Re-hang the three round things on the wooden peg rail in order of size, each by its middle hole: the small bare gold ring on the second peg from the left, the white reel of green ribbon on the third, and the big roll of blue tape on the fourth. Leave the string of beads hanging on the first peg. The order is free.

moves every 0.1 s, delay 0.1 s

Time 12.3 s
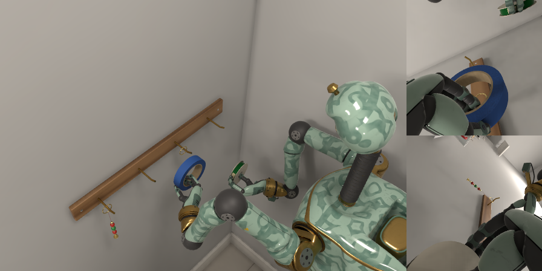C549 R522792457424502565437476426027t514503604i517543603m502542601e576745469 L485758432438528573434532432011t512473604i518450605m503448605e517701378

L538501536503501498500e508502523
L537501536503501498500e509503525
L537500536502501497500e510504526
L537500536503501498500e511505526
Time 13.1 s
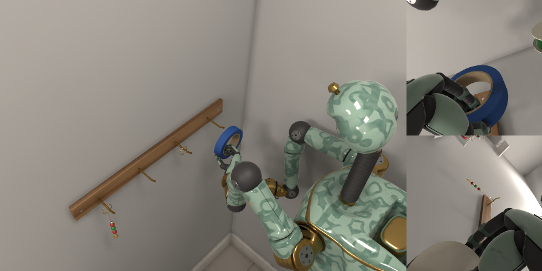C549 R522792458424502565437476427027t514503604i517543603m502542601e576745468 L513760461439528574437540434011t512473604i518450605m503448605e526703396

L503499501e500504503
hold
hold
L501499499501500500500
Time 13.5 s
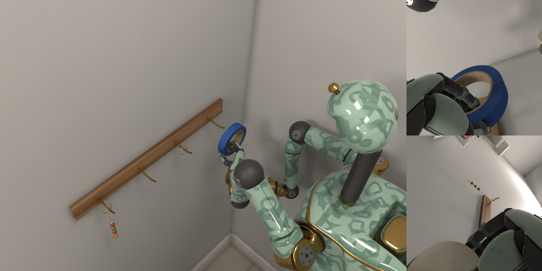C549 R522792457424502565437476426027t514503604i517543603m502542601e576745468 L515760462440528575437540434011t512473604i518450605m503448605e526703396

hold
L498499503500501499500
L492499508
L484499515500501499500
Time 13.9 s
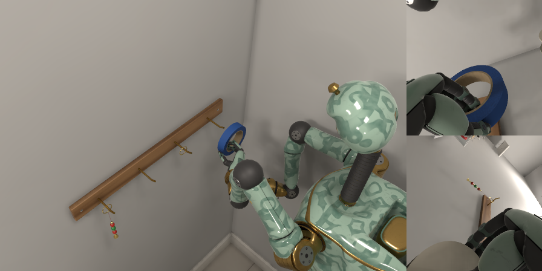C549 R522792457424502565437476426027t514503604i517543603m502542601e576745469 L513759463440528575436541435011t512473604i518450605m503448605e525704396

L477500523e492512506
L475503524500501500500t505481493e493515510
L481506519
L489508511
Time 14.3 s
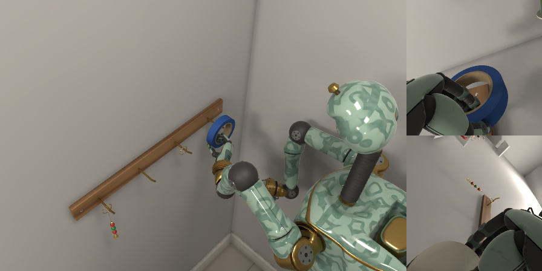C549 R522792457424502565437476427027t514503604i517543603m502542601e576745469 L503760473442528576436541436011t513473604i518450605m503448605e522709399

L497509504
L501506500
L502502499
hold
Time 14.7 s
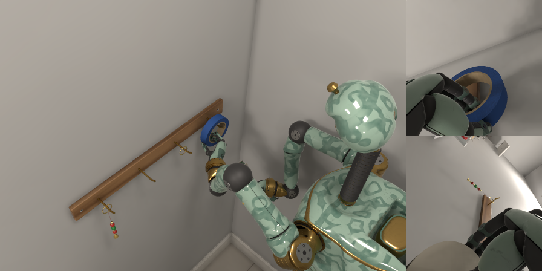C549 R522792457424502565437476426027t514503604i517543603m502542601e576745468 L501764475442528576436541436011t513473604i518450605m503449605e521712400

hold
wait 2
L501500499
hold
hold
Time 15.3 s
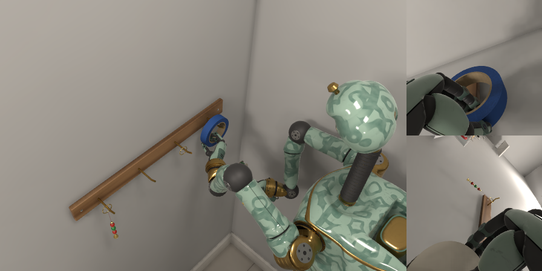C549 R522792457424502565437476426027t514503604i517543603m502542601e576745468 L501764475442528576436541436011t513473604i518450605m503449605e521712400

Lt502485495i499510496m501505498
Lt501495499i500503499m500502500
L501499499t500501500i500499500m500499500
L502499498t500502500i500498500m500498500
L506499494t500503500i500497500m500497500
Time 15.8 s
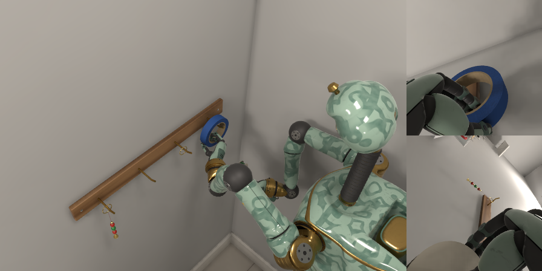C549 R522792457424502565437476426027t514503604i517543603m502542601e576745468 L501764475442528576436541436015t513475605i517448606m503447605e521712400

L512499489t501504500i500496500m500496500
L519498481t500509500i500490500m500491500
L525497476t500507500e506490496
L522498480e506493499
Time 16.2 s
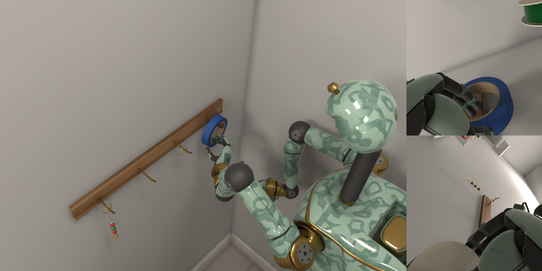C549 R522792457424502565437476426027t514503604i517543603m502542601e576745468 L508763468442528576436541435030t513482605i517440606m503439606e523708398

L515499487
L507499493
L502500498
hold
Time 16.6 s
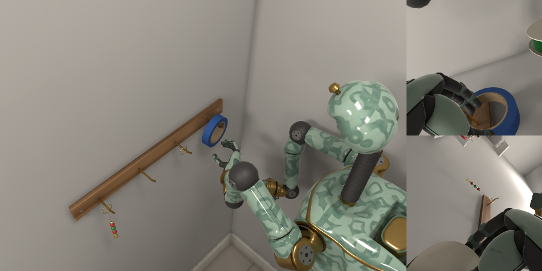C549 R522792457424502565437476426027t514503604i517543603m502542601e576745469 L512763464442528576436541436034t513484605i517438606m503437606e523707397

hold
L499495495500500503500t500503500i500497500m500497500
L496489491501500507500t500512500i500488500m500489500
L491483486503500511500t500520500i500481500m500481500
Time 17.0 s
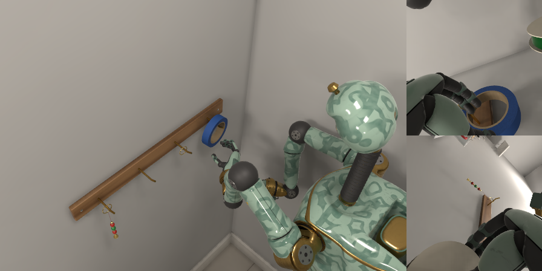C549 R522792457424502565437476426027t514503604i517543603m502542601e576745469 L510760463440525576434538436042t513487605i517433606m503433606e524705396

L486479483506501515500t500519500i500481500m500481500
L484481483510503515500t500513499e492502493
L483486484511504513500e488508496
L488492489509503509500e488510498
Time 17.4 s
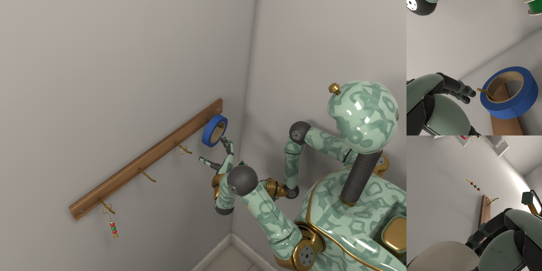C549 R522792457424502565437476426027t514503604i517543603m502542601e576745469 L503752456441502580424531443079t513506604i518414605m503415606e521704392

L493495494507502505500
L498498497
hold
hold
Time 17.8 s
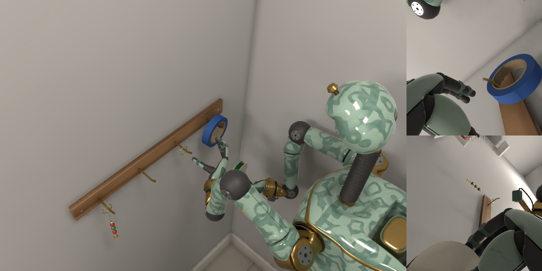C549 R522792457424502565437476426027t514503604i517543603m502542601e576745469 L501750454442495581421531446080t513507604i518414605m503415606e518706391

hold
hold
hold
L495499505
L489499511
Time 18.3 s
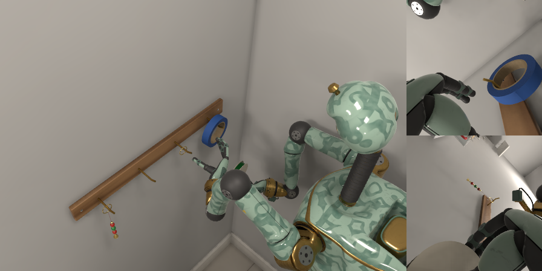C549 R522792457424502565437476426027t514503604i517543603m502542601e576745469 L501750454442495581422531446080t513507604i518414605m503415606e518707391

L485500516
L484500518e497511509
L487499515
L491499511
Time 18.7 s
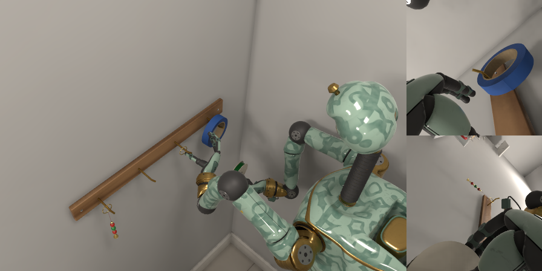C549 R522792457424502565437476426027t514503604i517543603m502542601e576745469 L493750461442495582421531446080t513507604i518414605m503415606e517710393

L495499507
L499498505500499500500
L502496505499497499500
L504494506498496498500
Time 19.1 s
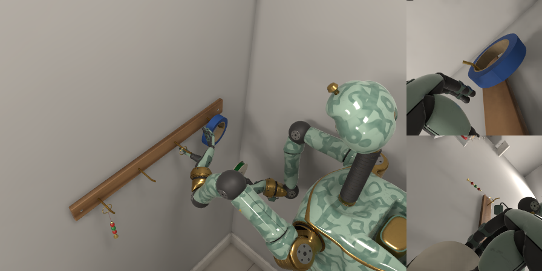C549 R522792457424502565437476426027t514503604i517543603m502542601e576745468 L491750465441495581422531445080t513507604i518414605m503415606e517710394

L504492505497494497500
L502491504496492496500
L500491502496491496500
L498492499496492496500
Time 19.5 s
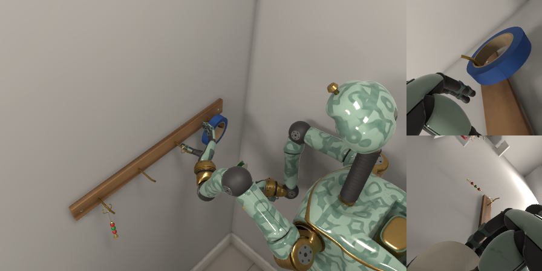C549 R522792457424502565437476426027t514503604i517543603m502542601e576745468 L491747467433502574430532436080t514507604i518414605m503415606e522705394

L500495495497494497500t499500500e509493501
L503497493
L507499491499499500500
L509499491
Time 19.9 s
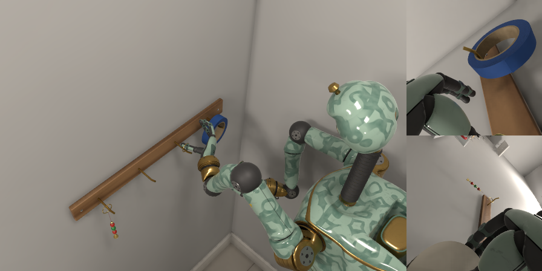C549 R522792457424502565437476426027t514503604i517543603m502542601e576745468 L491745465428508569436532430080t512507604i518414605m503415606e525701392

L510497491501500501500
L510495490502501502500
L509495489503501503500
L509496489504501504500
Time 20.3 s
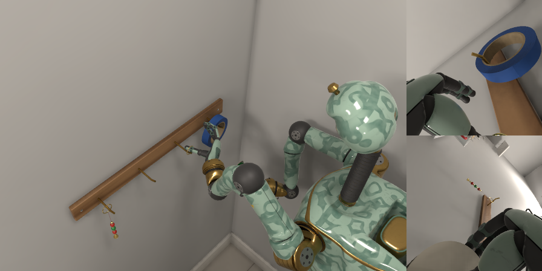C549 R522792457424502565437476426027t514503604i517543603m502542601e576745469 L494743461428505570435532431079t512506605i518414605m503415606e526699390

L513498486506503507500
L516500484508504510500e494508506
L516501485508503510500
L514501487507503509500e490510503
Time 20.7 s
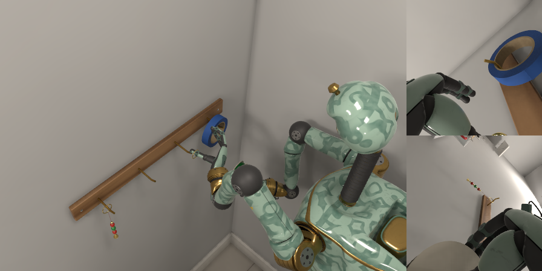C549 R522792457424502565437476426027t514503604i517543603m502542601e576745469 L500742455431490572429530437079t512506604i518414605m503415606e524702391

L508501487504502508500e488508497
L501501486501501507500e490505494
L489503481496499508500e494500491
L477505475490498509500e498495489
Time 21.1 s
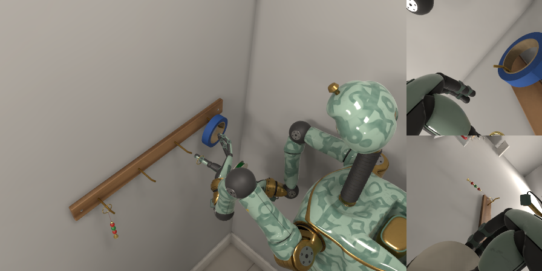C549 R522792457424502565437476426027t514503604i517543603m502542601e576745469 L502743449435479573424524439079t512507604i518414605m503414606e520703388

L470506471487498510500e499494488
L467506469486497511500e498496489
L466506469486496511500e497498491
L468505471486496510500e497499494
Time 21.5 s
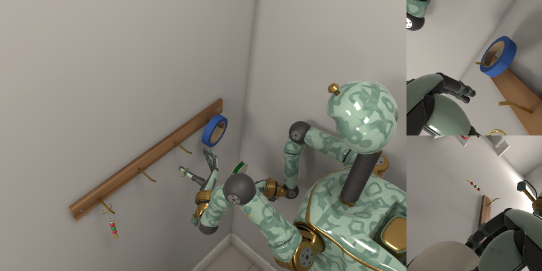C549 R522792457424502565437476426027t514503604i517543603m502542601e576745469 L488746436435484575424499435079t512507604i518414605m503414606e520700383

L475504478488497507500e498500497
L482502487490497503500
L490500496493498499500
L496499501495498497500
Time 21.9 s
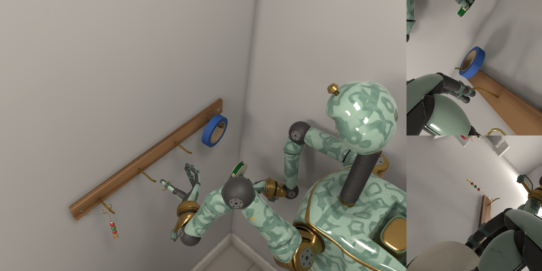C549 R522792457424502565437476426027t514503604i517543603m502542601e576745469 L477747428434491574428482433079t512507604i518414605m503414606e520699382

L499499501
L501499500499499499500
hold
L502500500
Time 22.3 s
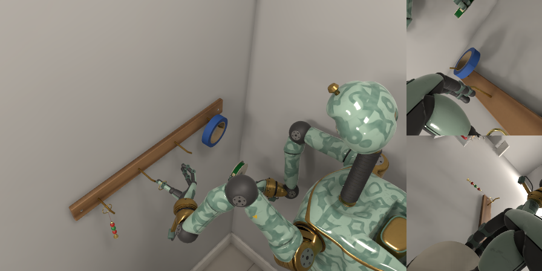C549 R522792457424502565437476426027t514503604i517543603m502542601e576745469 L476747428432496574428482433079t512507604i518414605m503414606e521699382

hold
hold
L503500501
hold
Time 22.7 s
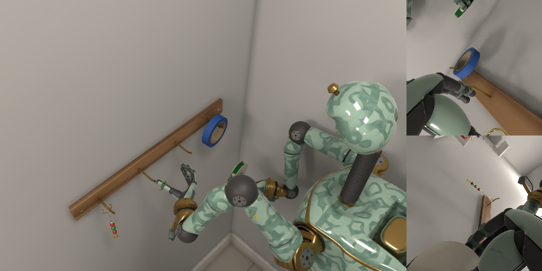C549 R522792457424502565437476426027t514503604i517543603m502542601e576745469 L476748428432496573428482433079t512507604i518414605m503414606e521699382

hold
hold
hold
hold
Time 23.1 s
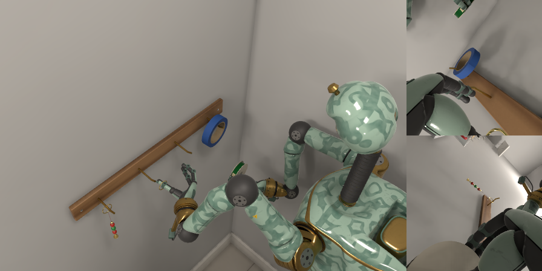C549 R522792457424502565437476426027t514503604i517543603m502542601e576745469 L476748428432496573428482433079t512507604i518414605m503414606e521699382

hold
hold
hold
hold
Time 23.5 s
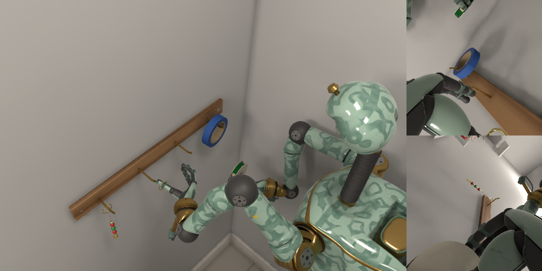C549 R522792457424502565437476426027t514503604i517543603m502542601e576745469 L476748428432496573428482433079t512507604i518414605m503414606e521699382

hold
hold
hold
hold
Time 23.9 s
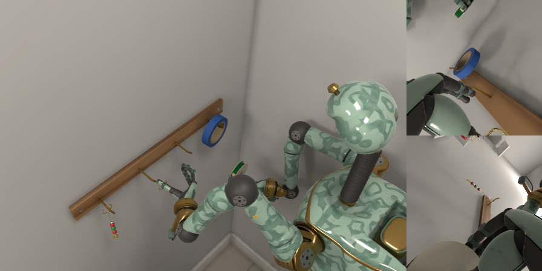C549 R522792457424502565437476426027t514503604i517543603m502542601e576745469 L476748428432496573428482433079t512507604i518414605m503414606e521699382

hold
L499499503498500498500
L496499507496499495500
L492499510494498493500
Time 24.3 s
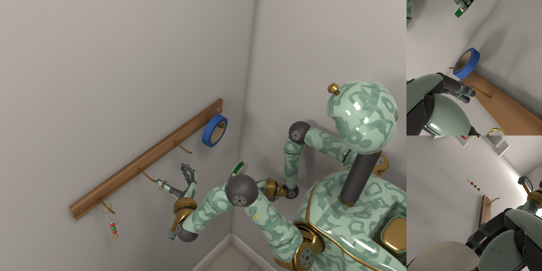C549 R522792457424502565437476426027t514503604i517543603m502542601e576745469 L475748429432499573428482433079t512507604i518414605m503414606e522698383

L490499512493498492500
L492501511494498493500
L494503510496498496500e498507511
L495505509498499497500e496509511
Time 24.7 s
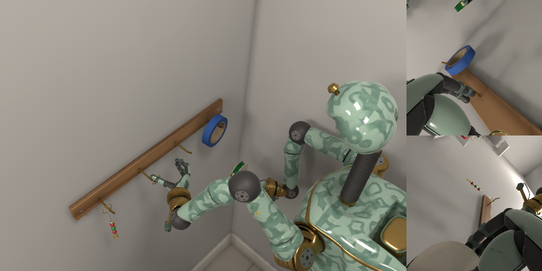C549 R522792457424502565437476426027t514503604i517543603m502542601e576745469 L470748434431513571428484432079t512507604i518414605m503414606e523699386

L494505509498499498500
L493503508499499499500
L493500508
L495500507501501500500
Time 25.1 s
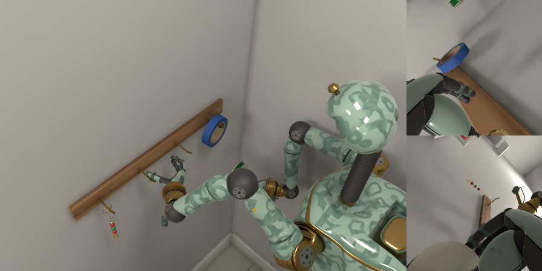C549 R522792457424502565437476426027t514503604i517543603m502542601e576745469 L466750438430517570428485432079t512507604i518414605m503414606e521702388

L498502506501503501500
L502504504502505503500
L505507501504507504500
L504509498504508505500
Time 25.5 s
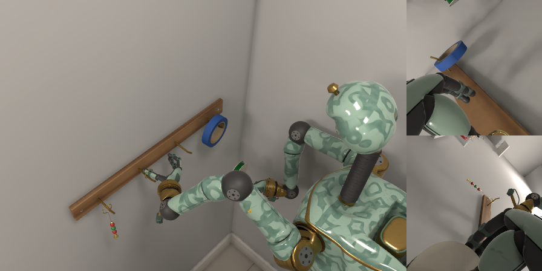C549 R522792457424502565437476426027t514503604i517543603m502542601e576745469 L465752441434513574425484436079t512506604i518414605m503414606e518705388

L502509496504508504500
L500507495503507503500
L499505494502504503500
L504503493501502502500
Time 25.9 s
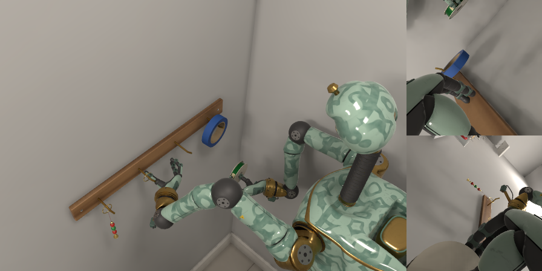C549 R522792457424502565437476426027t514503604i517543603m502542601e576745469 L465755439442505581419483444079t512507604i518414605m503414606e512710386

L509500491
L513499489e502498500
R501499500 L516499487e503496500
R497494498 L520500482e503493496
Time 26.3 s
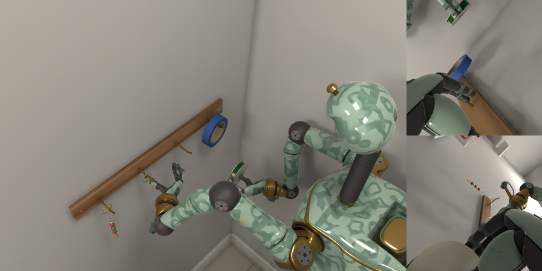C549 R522792457424502565437476426027t514503604i517543603m502542601e576745469 L469756435443504582419483444079t512507604i518414605m503414606e514708385

R492487494 L522501477e503492493
R484477489 L513504473e497499491
R478469486500501499500 L501509469e489507488
R474464484 L492513462e483514483
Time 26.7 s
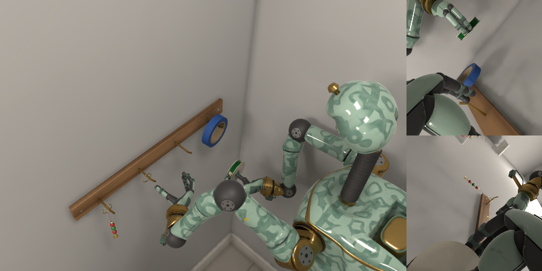C549 R516784454424502565436476427027t514503604i517543603m502542601e574737466 L475757425443504582419483444079t512507604i518414605m503414606e513706380

R473463483499500499500 L489515458e481516475
R473462483 L492512466e485513474
R474461484499500500500 L496508478e491510482
R474461484499500500500 L500503491
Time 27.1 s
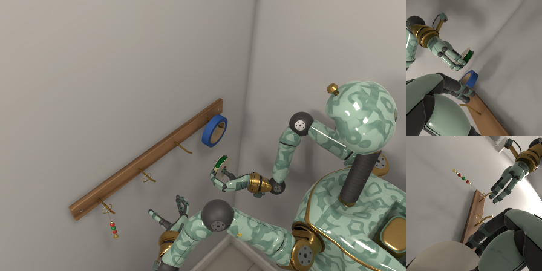C549 R503768446425504566435476428027t514503604i517543603m502542601e573725461 L470763408443504582419483444079t512507604i518414605m503414606e507711370

R475462485499500499500
R475463486e498486485 L503499501
R476466486e497491485
R482475488500500500500e497494487
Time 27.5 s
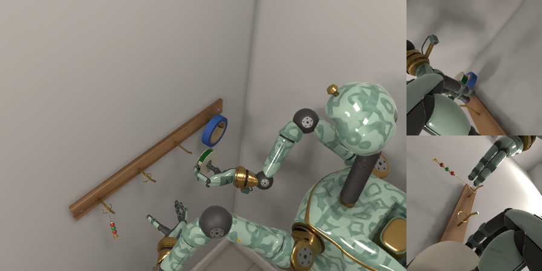C549 R491751440425506566434476428027t514503604i517543603m502542601e573717454 L470763407443504582419483444079t512507604i518414605m503414606e507711370

R490483492
R497492497
R501498500
hold
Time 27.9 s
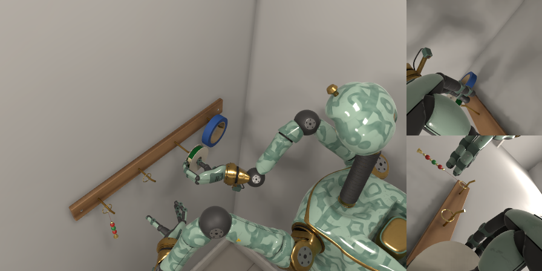C549 R486745437425507566434476428027t514503604i517543603m502542601e573716452 L470763407443504582419483444079t512507604i518414605m503414606e507711370

hold
hold
hold
hold
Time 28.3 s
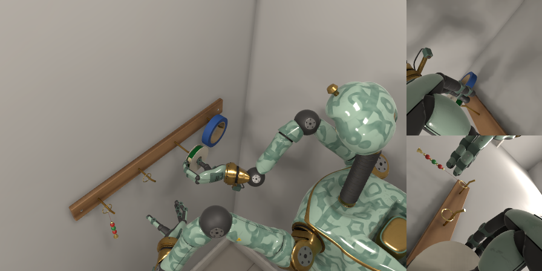C549 R486745437425506566434476428027t514503604i517543603m502542601e573716452 L470763407443504582419483444079t512507604i518414605m503414606e507711370

L501499499
hold
hold
hold
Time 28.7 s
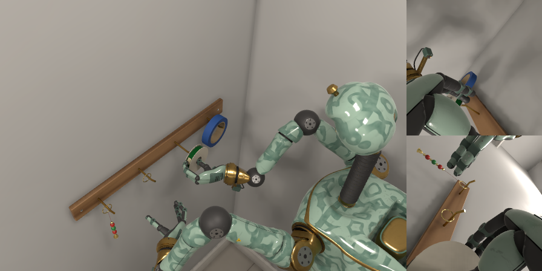C549 R486745437425506566434476428027t514503604i517543603m502542601e573716452 L469763407443504582419483444079t512507604i518414605m503414606e507711370

R499499504
R495499508499500499500
R492500510
R490501511
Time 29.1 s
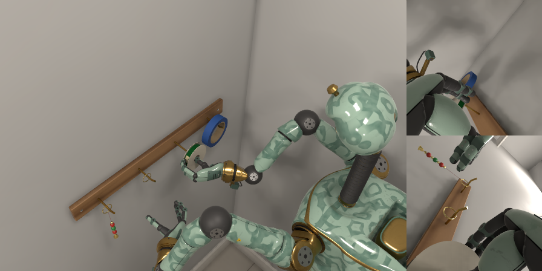C549 R483745440425508566434476429027t514503604i517543603m502542601e572717452 L470763407443504582419483444079t512507604i518414605m503414606e507711370

R490502511
R491503510
R492503510
R492503510
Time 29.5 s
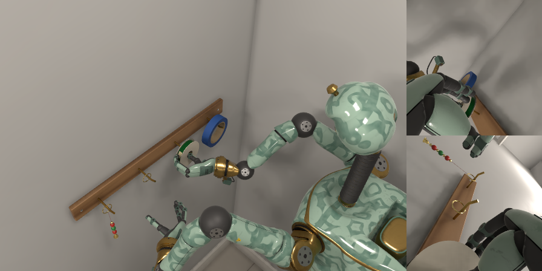C549 R478747444425508566434476429027t515503604i517543603m502542601e571720453 L469763407443504582419483444079t512507604i518414605m503414606e507711370

R494504509
R496504508
R499504505
R501504503
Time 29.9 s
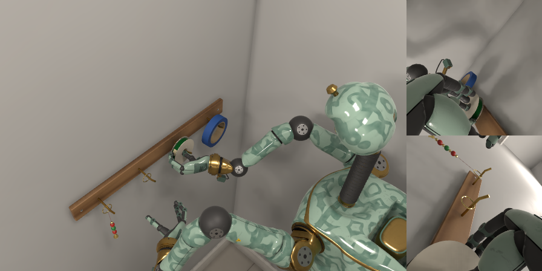C549 R475749448425508566434476429027t515503604i517543603m502542601e570723453 L469763407443504582419483444079t512507604i518414605m503414606e507711370

hold
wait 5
R504499500
hold
hold
